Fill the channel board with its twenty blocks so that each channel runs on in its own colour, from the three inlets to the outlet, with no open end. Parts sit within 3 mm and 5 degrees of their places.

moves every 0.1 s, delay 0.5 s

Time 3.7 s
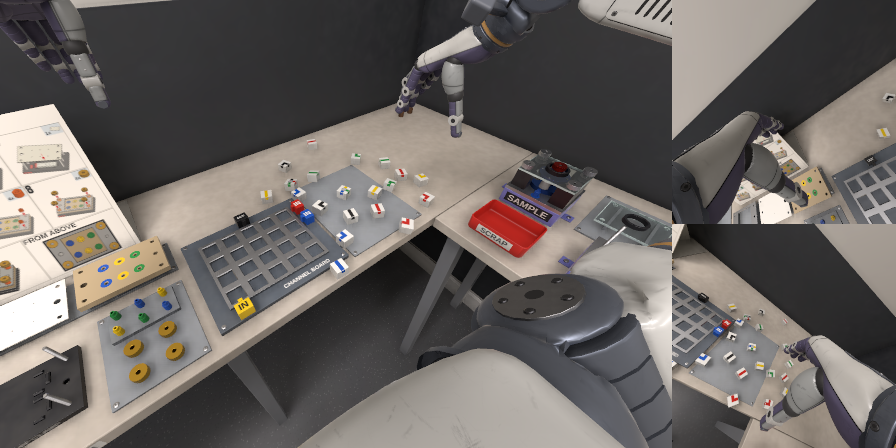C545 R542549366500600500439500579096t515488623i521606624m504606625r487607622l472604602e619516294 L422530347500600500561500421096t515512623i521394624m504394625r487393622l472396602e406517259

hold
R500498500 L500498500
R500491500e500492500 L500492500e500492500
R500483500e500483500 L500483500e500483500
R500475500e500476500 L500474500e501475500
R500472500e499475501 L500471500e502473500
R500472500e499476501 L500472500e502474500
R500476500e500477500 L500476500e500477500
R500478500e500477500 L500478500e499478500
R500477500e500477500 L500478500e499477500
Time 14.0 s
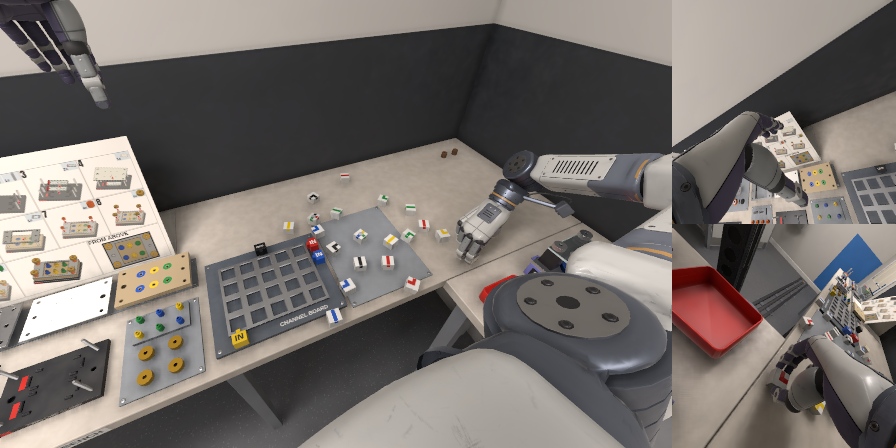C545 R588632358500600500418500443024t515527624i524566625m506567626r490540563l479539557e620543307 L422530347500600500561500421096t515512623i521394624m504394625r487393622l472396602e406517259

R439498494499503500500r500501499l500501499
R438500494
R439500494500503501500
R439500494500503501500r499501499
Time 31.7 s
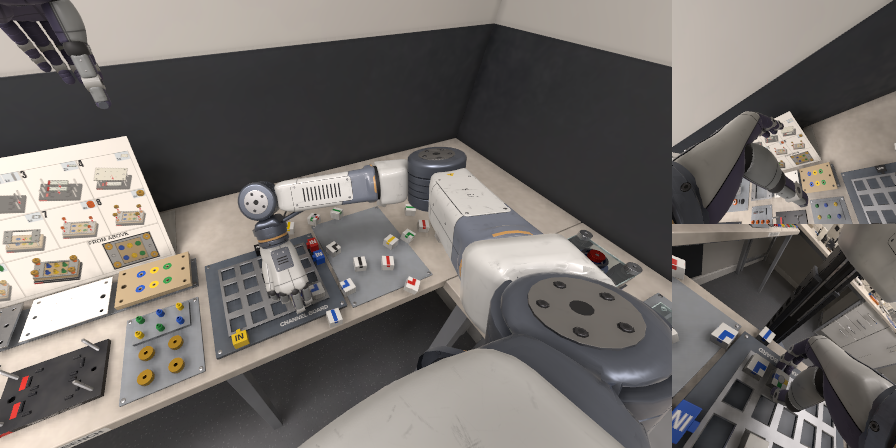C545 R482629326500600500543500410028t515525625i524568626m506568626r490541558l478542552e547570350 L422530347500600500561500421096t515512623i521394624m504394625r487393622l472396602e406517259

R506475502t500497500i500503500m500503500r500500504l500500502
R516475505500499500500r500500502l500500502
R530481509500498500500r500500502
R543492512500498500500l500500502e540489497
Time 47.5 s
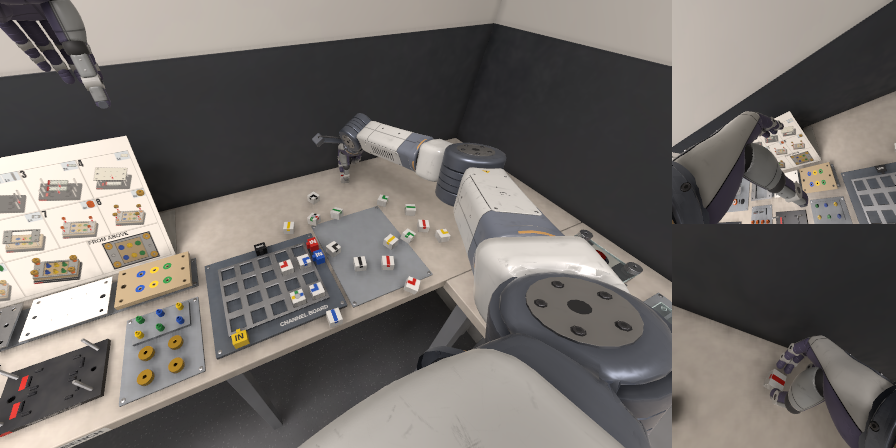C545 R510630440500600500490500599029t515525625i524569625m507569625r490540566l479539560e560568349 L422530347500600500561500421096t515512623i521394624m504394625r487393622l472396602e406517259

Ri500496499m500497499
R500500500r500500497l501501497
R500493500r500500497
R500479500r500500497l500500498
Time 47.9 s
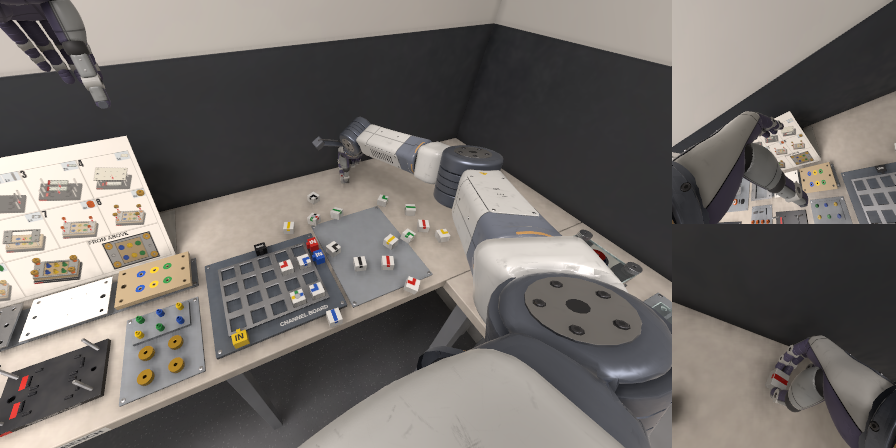C545 R509632440500600500490500599025t515525625i524566626m507566625r490540566l479539560e560569349 L422530347500600500561500421096t515512623i521394624m504394625r487393622l472396602e406517259

R497467494r500500497l500500498
R493466483500498500500e519483499
R488474469500496500500
R484485457499494500500t500507498r499501499l500501499
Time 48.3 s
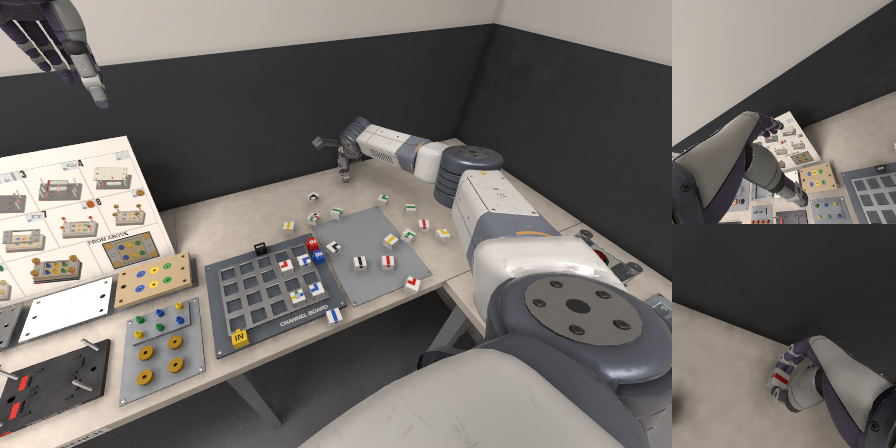C545 R509632440500600500490500599025t515527624i524567625m506567625r490540563l479539556e560569349 L422530347500600500561500421096t515512623i521394624m504394625r487393622l472396602e406517259

R480494450499494500500
R479498447499494500500
R479500446500494500500r500501499l500501499
R479500446500494500500
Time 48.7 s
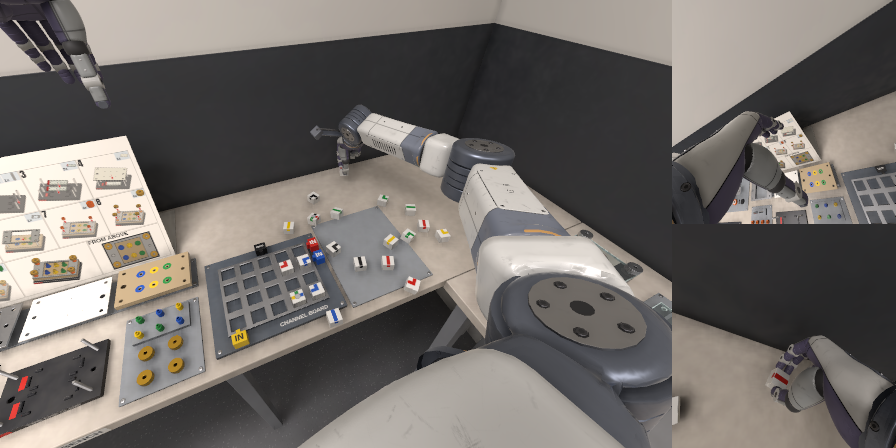C545 R508622438500600500489499599025t515527624i524566625m506566625r491540559l479540554e564564349 L422530347500600500561500421096t515512623i521394624m504394625r487393622l472396602e406517259

R479501446499494500500e508498497
R479500447499494500500e505498498
R478500446499494500500e502500499
R478501445499494500500e499502500
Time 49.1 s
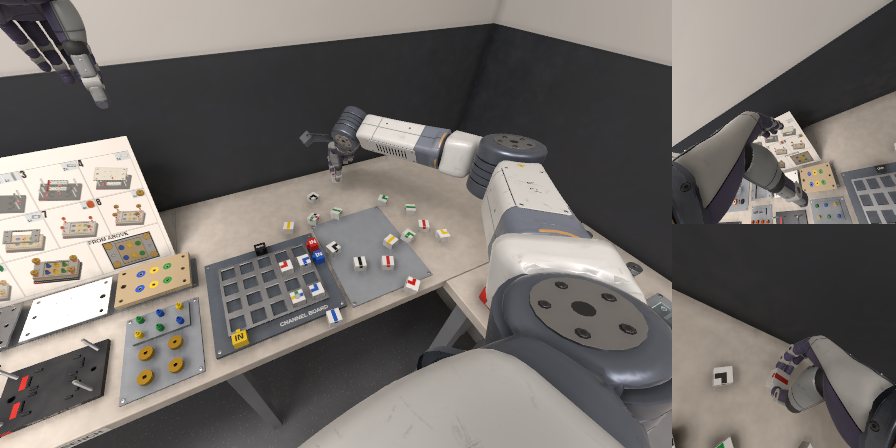C545 R502618420500600500482500598024t515527624i524566625m506567625r490541558l478541553e574562347 L422530347500600500561500421096t515512623i521394624m504394625r487393622l472396602e406517259

R478501446499494500500
R479501447499495500500
R480504449500494500500
R481508452500494500500
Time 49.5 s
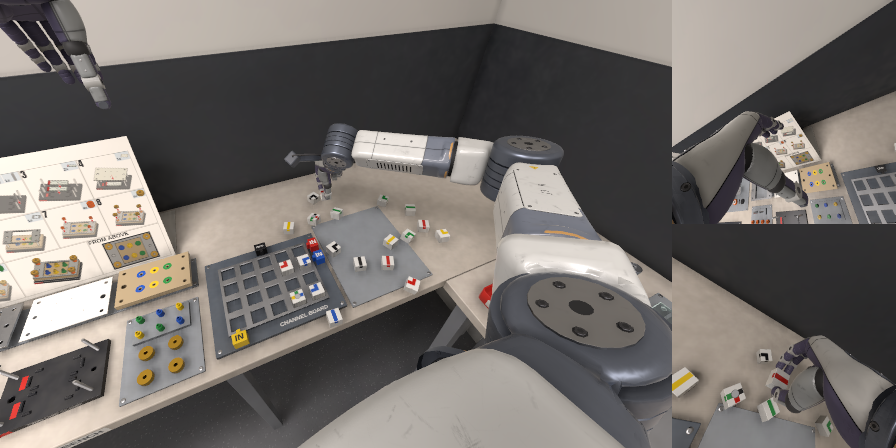C545 R494618399500600501474499597024t515527624i524566625m506567625r490542557l478542552e578562345 L422530347500600500561500421096t515512623i521394624m504394625r487393622l472396602e405517259

R484511460500495500500
R488511470499496500500
R493509482499497500500
hold
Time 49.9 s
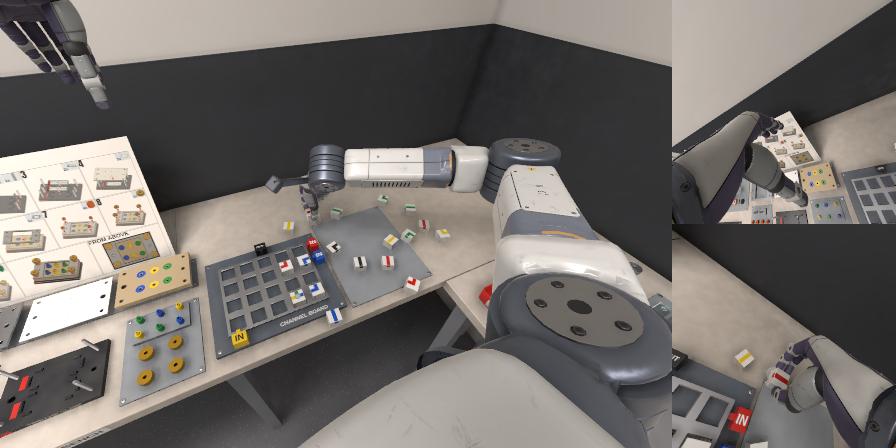C545 R486619379500600500467500594024t515527624i524566625m506567625r490542557l478542552e577563345 L422530347500600500561500421096t515512623i521394624m504394625r487393622l472396602e405517259

R499502498
hold
hold
R500508500e499498501
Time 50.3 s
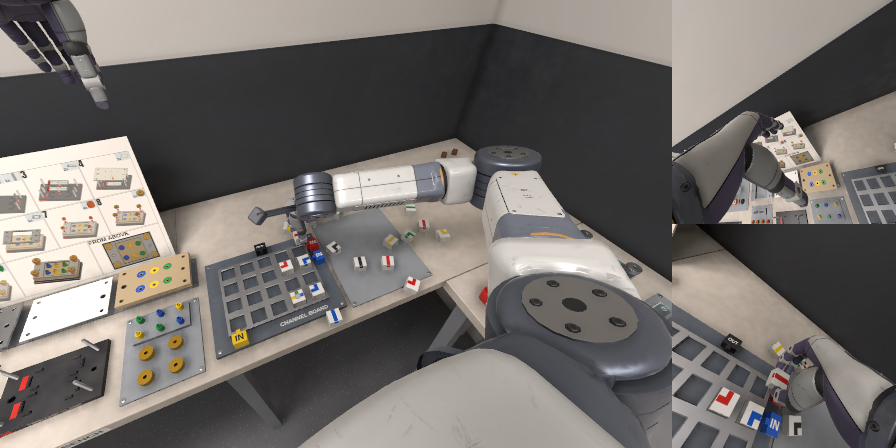C545 R480622363500600501461499592024t515527624i524566625m506567625r490542557l478542552e573567346 L422530347500600500561500421096t515512623i521394624m504394625r487393622l472396602e406517259

R500515500e499502500
R500518500
R500513500
R500508500
R500504500t501505499i499497499r500501500
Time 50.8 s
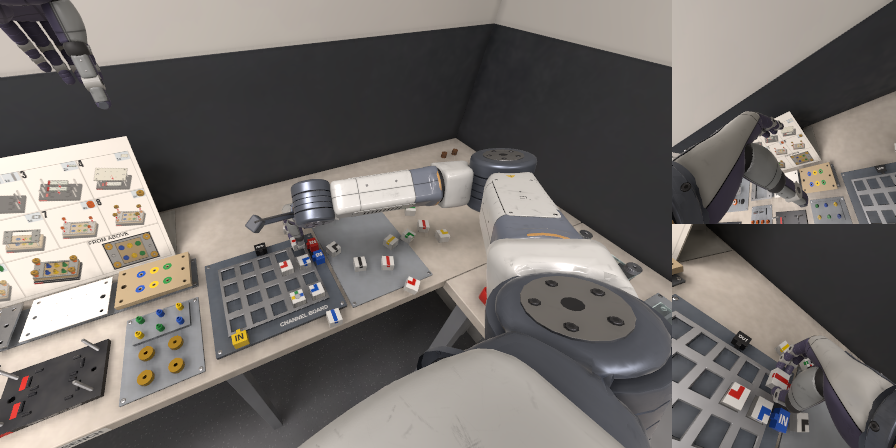C545 R479623360500600500459500591024t515527624i524566625m506567625r490542557l478542552e573568346 L422530347500600500561500421096t515512623i521394624m504394625r487393622l472396602e405517259

Rt500502500i500499500m500499500r500501500
R500500500t500499500i500501500m500501500r500499500
Rt500498500i500503500m500503500r500499500
Ri500502500m500502500
